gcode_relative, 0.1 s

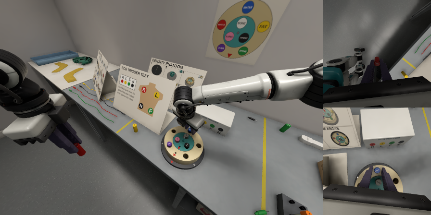R 492 -145 70, 23 -29 -93, -78 -63 0, 33. L 341 290 181, 0 0 -100, 99 17 0, 20. Base. Head 0 41. Camera 154 0 513, 75 0 -66, 0 -100 0

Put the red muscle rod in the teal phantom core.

T1 G91 G1 X0.0 Y0.1 Z12.0
T2 G91 G1 X4.9 Y-10.9 Z-0.3 A0.0 B0.0 C-2.5 S8.3
